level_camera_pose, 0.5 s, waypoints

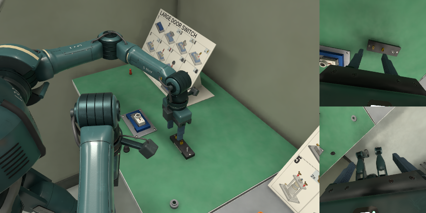R -98 493 316, 0 100 0, 6 0 -100, 110. L 61 664 639, 0 100 0, 49 0 -87, 54. Base. Camera 721, 1 65 76, 100 -1 0
R475623329500600500506500400110 L515666410500600500549500413054 B500500500

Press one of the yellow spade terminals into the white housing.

L516674410500600500549500413016
